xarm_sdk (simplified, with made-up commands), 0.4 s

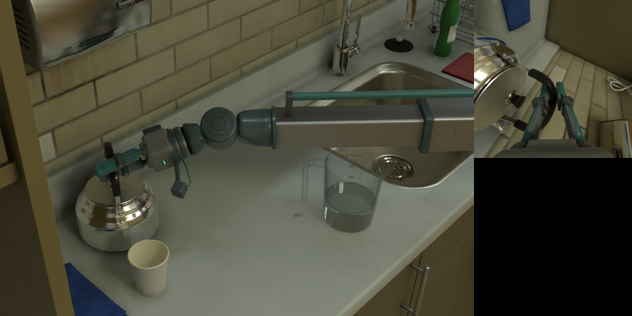R 838 876 174, 48 84 -25, -25 40 88, 11. Base. Camera -45 1420 954, 56 -57 -60, -71 -71 1
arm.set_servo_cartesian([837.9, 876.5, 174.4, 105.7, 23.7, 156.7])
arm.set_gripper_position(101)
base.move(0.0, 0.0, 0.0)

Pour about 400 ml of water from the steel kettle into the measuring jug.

arm.set_servo_cartesian([836.8, 875.6, 168.9, 105.9, 24.1, 156.8])
arm.set_gripper_position(0)
base.move(-0.1, 0.0, 0.0)
